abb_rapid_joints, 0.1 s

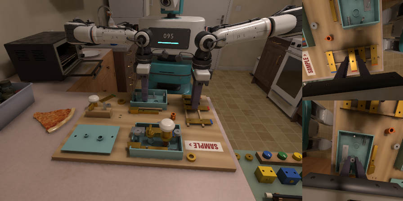R joints 99 28 -91 118 98 -89 -8, 350 -70 948, 0 0 -100, 99 13 0, 17. L joints 115 42 -110 122 105 -78 -6, 364 152 950, 0 0 -100, -99 -14 0, 32. Torso joints 342. Base. Camera 968 95 1331, -83 -18 -53, -22 98 0
T_ROB_R: MoveAbsJ [98.9,28.1,-91.2,118.3,98.3,-89.0,-7.6], vmax, fine, tool0;
T_ROB_R: g_MoveTo 16.8;
T_ROB_L: MoveAbsJ [115.5,41.9,-110.0,122.3,105.0,-78.0,-6.4], vmax, fine, tool0;
T_ROB_L: g_MoveTo 32.4;
Set_torso [342.1];
Set_base [0.0,0.0,0.0];

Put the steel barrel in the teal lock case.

T_ROB_R: MoveAbsJ [98.7,28.7,-91.0,118.6,98.2,-88.6,-7.9], vmax, fine, tool0;
T_ROB_R: g_MoveTo 26.8;
T_ROB_L: MoveAbsJ [114.7,41.8,-110.4,122.4,104.1,-77.5,-6.3], vmax, fine, tool0;
Set_base [0.0,0.1,0.0];
